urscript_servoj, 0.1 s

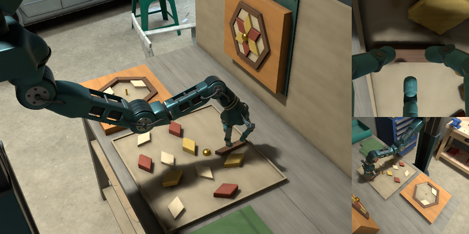R joints 5 48 57 -14 -68 -159, 681 -78 66, 0 0 -100, -91 42 0, 41, tips 0 -29 153, 25 14 152, -25 14 152. Torso joints 647. Base. Camera 43 -1060 1098, 31 72 -62, 90 -43 -6
servoj([0.0897, 0.8423, 1.0025, -0.2387, -1.1866, -2.7780])
rq_move(184)
set_thumb([0.000, -0.029, 0.153])
set_index([0.025, 0.014, 0.152])
set_middle([-0.025, 0.014, 0.152])
set_torso([0.647])
set_base([0.000, 0.000, 0.0000])

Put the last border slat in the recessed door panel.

servoj([0.0877, 0.8363, 0.9967, -0.2415, -1.1740, -2.7736])
set_middle([-0.025, 0.015, 0.152])
set_base([0.000, 0.000, 0.0001])
